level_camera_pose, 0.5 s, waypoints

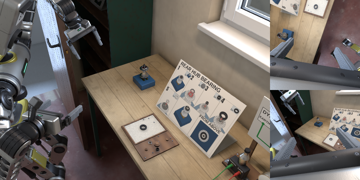R -234 578 591, 35 26 90, 94 -10 -33, 110. L -210 616 1000, 37 93 -7, -79 27 -56, 110. Base. Camera 1019, 0 65 76, 100 0 0
R442644398535526590594490467110 L448654500537593493421527444110 B500500500

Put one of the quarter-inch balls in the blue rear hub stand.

L448654500537593492421526445110 B616484341
